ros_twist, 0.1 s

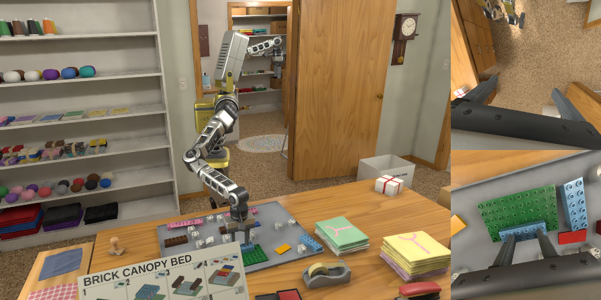R 78 -651 47, 0 0 -100, -96 -29 0, 44. L 384 342 567, 0 0 -100, 0 100 0, 110. Base. Camera 49 -1600 795, -1 94 -35, 100 -1 -4

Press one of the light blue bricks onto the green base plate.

right_twist: {linear: {x: 0.003, y: 0.004, z: -0.003}, angular: {x: 0.00, y: 0.00, z: 0.00}}
right_gripper: {position: 0.044}
left_twist: {linear: {x: 0.000, y: 0.000, z: 0.000}, angular: {x: 0.00, y: 0.00, z: 0.00}}
left_gripper: {position: 0.110}
cmd_vel: {linear: {x: 0.000, y: 0.000}, angular: {z: 0.00}}
